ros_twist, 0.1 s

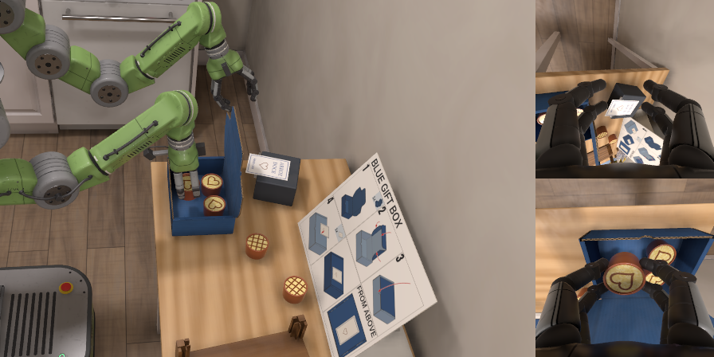R 504 -74 112, 16 0 -99, 0 100 0, 41, tips 19 -29 146, 18 28 146, -18 28 146, -18 -29 146. L 660 179 179, 44 -17 -88, 90 14 42, 51, tips 19 33 146, 18 -34 146, -18 -34 146, -18 34 146. Base. Camera 360 -1131 1264, 22 67 -71, 98 -16 14

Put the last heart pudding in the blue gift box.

right_twist: {linear: {x: 0.006, y: -0.003, z: -0.040}, angular: {x: -0.01, y: 0.05, z: 0.00}}
right_gripper: {position: 0.026}
right_thumb: {thumb_x: 0.000, thumb_y: 0.000, thumb_z: 0.000}
right_index: {index_x: 0.000, index_y: 0.000, index_z: 0.000}
right_middle: {middle_x: 0.000, middle_y: 0.000, middle_z: 0.000}
right_ring: {ring_x: 0.000, ring_y: 0.000, ring_z: 0.000}
left_twist: {linear: {x: 0.000, y: 0.000, z: 0.000}, angular: {x: 0.00, y: 0.00, z: 0.00}}
left_gripper: {position: 0.052}
left_thumb: {thumb_x: 0.000, thumb_y: 0.000, thumb_z: 0.000}
left_index: {index_x: 0.000, index_y: 0.000, index_z: 0.000}
left_middle: {middle_x: 0.000, middle_y: 0.000, middle_z: 0.000}
left_ring: {ring_x: 0.000, ring_y: 0.000, ring_z: 0.000}
cmd_vel: {linear: {x: 0.000, y: 0.000}, angular: {z: 0.00}}
